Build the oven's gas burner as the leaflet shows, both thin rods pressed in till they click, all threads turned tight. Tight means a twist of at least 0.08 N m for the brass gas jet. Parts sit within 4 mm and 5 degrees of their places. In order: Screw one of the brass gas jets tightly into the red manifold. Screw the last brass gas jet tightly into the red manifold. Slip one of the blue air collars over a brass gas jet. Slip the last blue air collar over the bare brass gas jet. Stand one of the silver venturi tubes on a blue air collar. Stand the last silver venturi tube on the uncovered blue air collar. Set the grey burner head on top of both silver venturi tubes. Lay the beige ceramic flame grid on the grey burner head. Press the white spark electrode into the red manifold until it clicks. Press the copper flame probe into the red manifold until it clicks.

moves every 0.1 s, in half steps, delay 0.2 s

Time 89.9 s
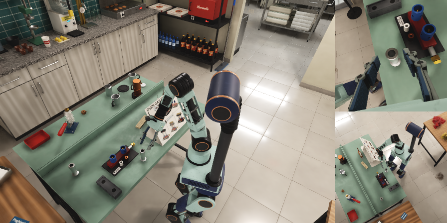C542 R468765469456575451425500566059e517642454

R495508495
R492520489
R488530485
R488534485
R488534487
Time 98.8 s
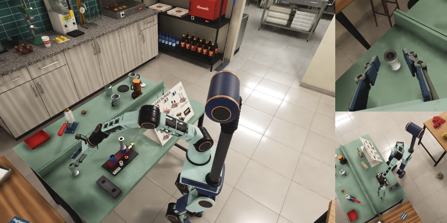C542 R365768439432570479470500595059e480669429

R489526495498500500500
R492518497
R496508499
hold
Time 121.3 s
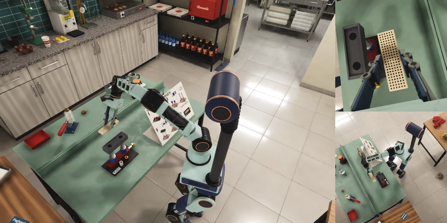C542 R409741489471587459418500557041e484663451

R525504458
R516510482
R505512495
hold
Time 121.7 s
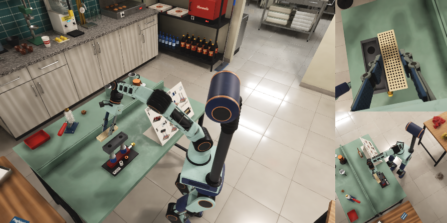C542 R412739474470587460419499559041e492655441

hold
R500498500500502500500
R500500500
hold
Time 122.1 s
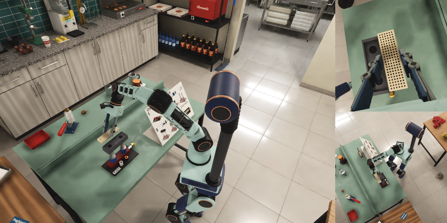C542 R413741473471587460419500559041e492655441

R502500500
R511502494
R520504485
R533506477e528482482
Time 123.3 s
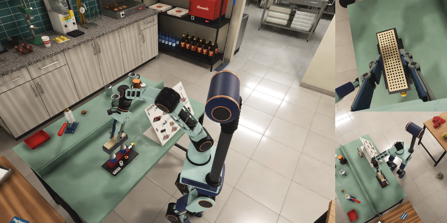C542 R424746466470587460420500559041e501650436

R500502500502500500500
hold
hold
R500504502500500500517
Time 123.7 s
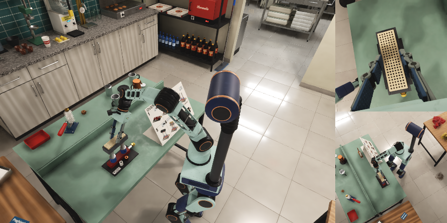C542 R424747466470587460419500559041e500650436

hold
hold
hold
hold
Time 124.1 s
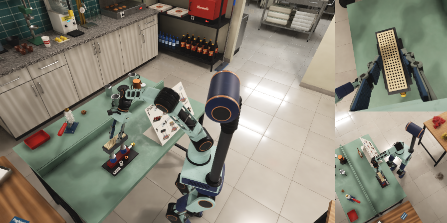C542 R423747466470587460420500559054e500650437

hold
hold
hold
R500492498
R502482500
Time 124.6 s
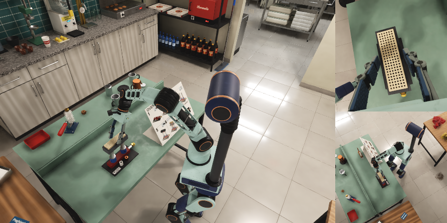C542 R424747466470587460419500559058e500650437

R510462499
R522450497
R539456493
R547470492
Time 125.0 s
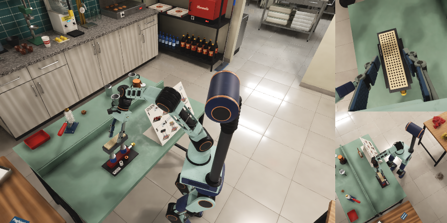C542 R424743466470587460419500559058e503648437

R538482495
R520490497
R508496499e505498495
hold
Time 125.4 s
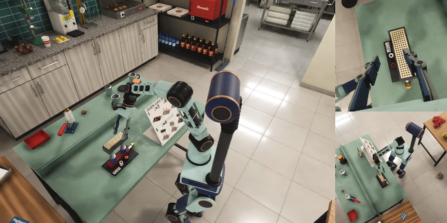C542 R433736464470587460420499559058e515643438

hold
hold
hold
B497497500
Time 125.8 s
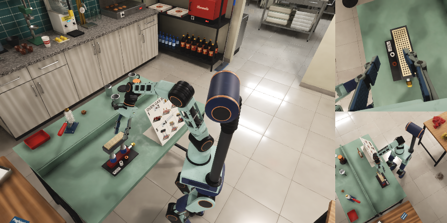C542 R434735464470587460419500559058e516642438

B493491500
B488485500
B483479500
B479474501
B476470501
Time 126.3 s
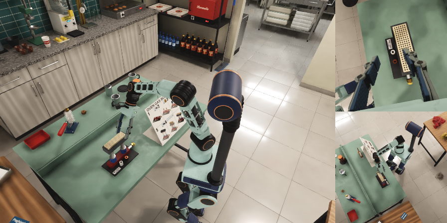C542 R436735466471587460419500559058e519642440

B473467500
B471465500
B471465501
B472465501
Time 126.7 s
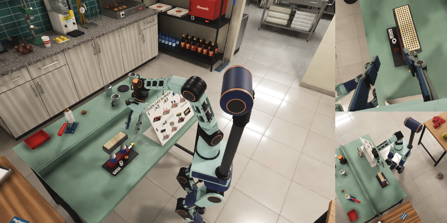C542 R451735476471587460419500559058e533642449

B473467501
B475470500
B478474500
B482478500
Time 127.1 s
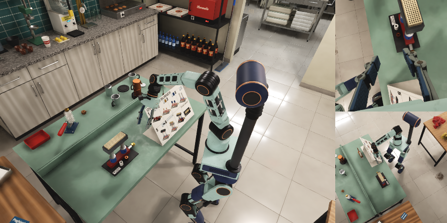C542 R465735485470587460419500559058e549642460

B487483501
B492489501
hold
hold
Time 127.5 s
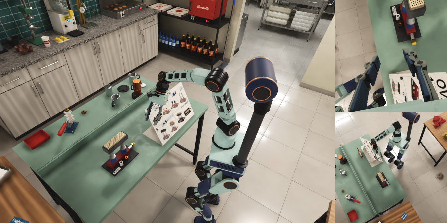C542 R478735493470587460419500559058e560642467

hold
hold
hold
hold
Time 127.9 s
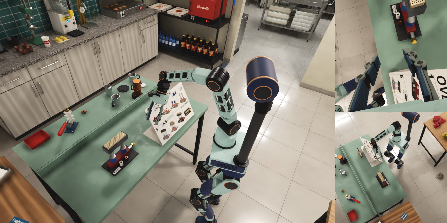C542 R479735494471587460419500559058e561642467

R500496502500498500500
R501492508500494500500
R498484516502488500500
R498474527504478497500
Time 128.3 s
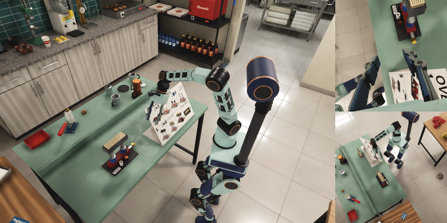C542 R479734494471587460418500558058e561642468

R498460543511464494500
R498450559519450491494
R495450569525440491500
R494456577529434494489
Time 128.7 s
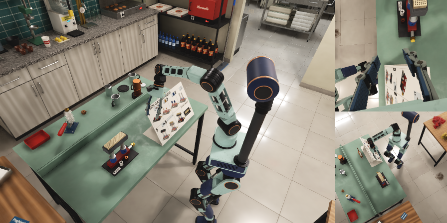C542 R479727502482590460408499539058e555645469

R493462584532428498500
R494470586531422502493
R492482590527418504500e466524529
R491492594521414507492
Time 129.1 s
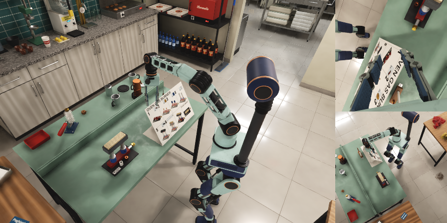C542 R477718519502597477401499488045e542651475

R491508596513410506500
R491522594506408503492
R492538588502408498500
R495550579497408492500
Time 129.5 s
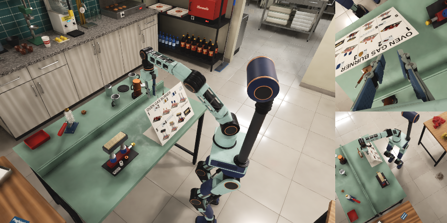C542 R476717539507599493429500430031e536656484

R497562569496410484500
R498568561497416476500
R499570549502422471500e451568525
R500572542506426469500e454562500
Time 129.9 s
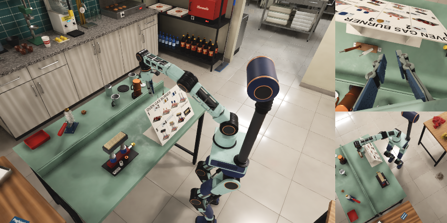C542 R475729556519598498488500401026e529667498

R500572532510430466500
R502576530515432466500
R504580526520436469500
R503580522523438473500
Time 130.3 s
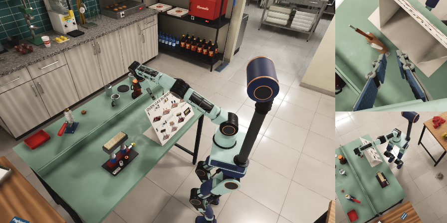C542 R475745565538591517542500409026e519681500

R502576518519446479500
R504568512516456488500
R505548509509472495500
R505530507504484499500
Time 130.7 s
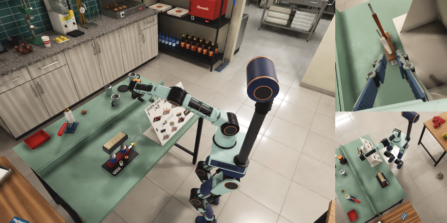C542 R476762570541579546576499435026e514683487

R505516507
R505508505
hold
hold
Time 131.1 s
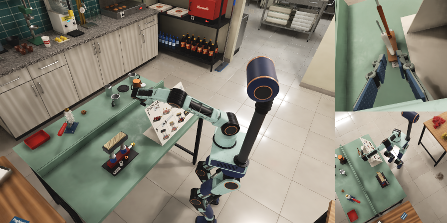C542 R477768571537576553582500443026e514682482

hold
R505504507
R510510517
R516516526
R518518532
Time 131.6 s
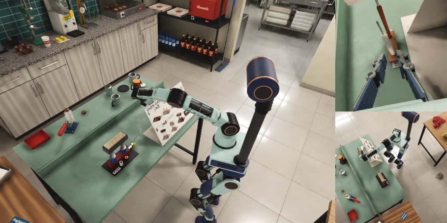C542 R477768572536577553582500443026e514682482

R520518530
R518518526
R513514520
R508510513
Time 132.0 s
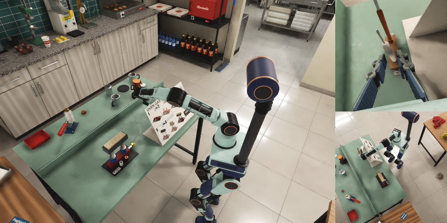C542 R481772578537577553582500443026e514683486

R505504507
hold
hold
R500500500500500500474
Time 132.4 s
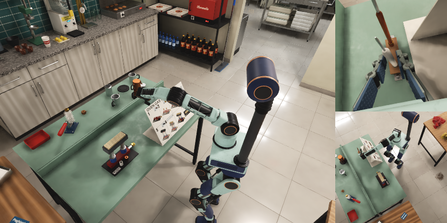C542 R484774581537577553582500443026e514684487

hold
hold
hold
hold
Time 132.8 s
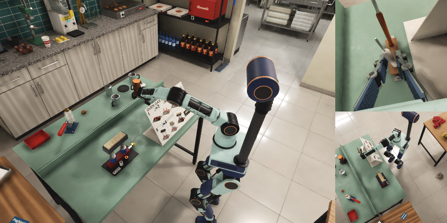C542 R484774581537577553582500443016e514684487

hold
hold
hold
R500494500e497502492
R500488500e499498492
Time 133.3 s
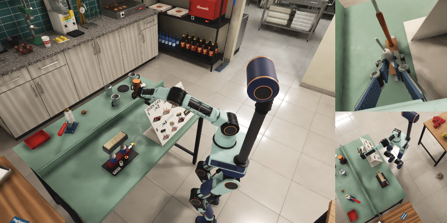C542 R484774581537577553582500443013e514684487

R500478498
R498468498
R484460498500496500500
R467456494500492500500
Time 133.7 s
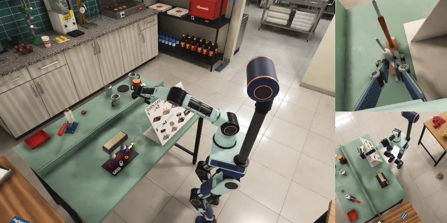C542 R484771581537577553582500443013e514683486

R455450478500488500500
R446442461502484500500
R448432443502480500500
R456430429500476500500
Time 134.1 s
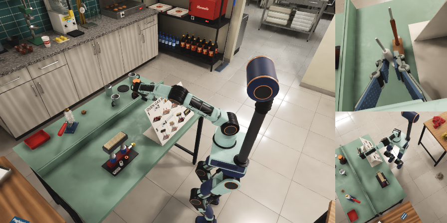C542 R476761578533577555586500449013e516680486

R463430420500474500500
R466434416500474500500
R468438412500472498500e543456446
R471442409500470498500e547456447
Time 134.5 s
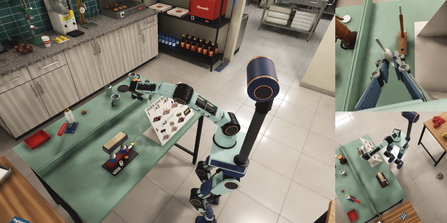C542 R466746563522577561594501466013e522671476

R475442406500466500500e556452454
R477442406500466500500
R477444404500464500500
R477448402500464500500
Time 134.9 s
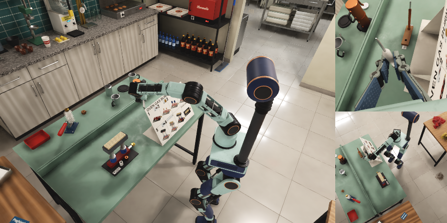C542 R461735545509576564599500486013e532660465

R478458398500462500500
R478466396500460498500
R477478392500458498500
R477490390500458500500
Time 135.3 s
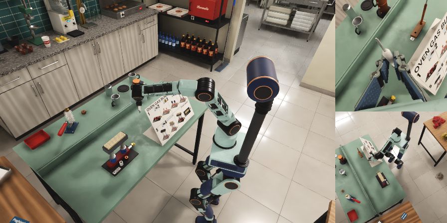C542 R455723521488576564598500518013e546651459

R479496388500458500500e543482486
R479498388498458500500e537486487
R479500388498460500500
R479504392498462500500
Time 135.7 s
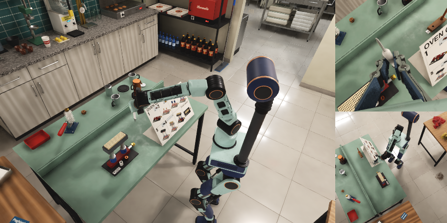C542 R451721500471576558590500544013e556646457

R477516392500464500500
R478530396500466500500
R479554408500470500500
R482574424498476500500
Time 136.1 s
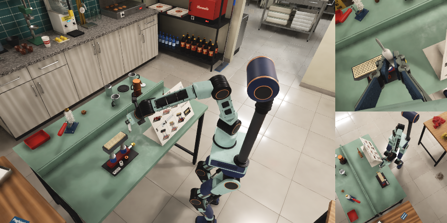C542 R446722476456576547573500568013e561645455

R481588434498480500500
R480594440498482500500
R475594449500484500500e464536456
R468590460500486500500e458542457
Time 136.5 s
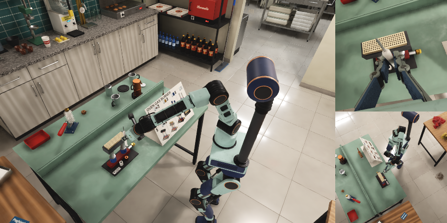C542 R441739457447577537557500582013e557648449

R465578479498488500500e458538471
R469566496498490500500e462532485
R473542512
R478524517500496500500
